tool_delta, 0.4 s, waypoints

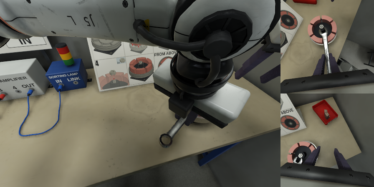R 347 217 286, 10 93 34, 96 0 -27, 60. L 117 265 169, 22 95 23, 72 0 -69, 19. Base. Head -3 46. Camera 1227, 0 72 70, 100 0 0

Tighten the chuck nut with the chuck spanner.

R500500500500500500500 L522492507500501502481 B500500500 E499500
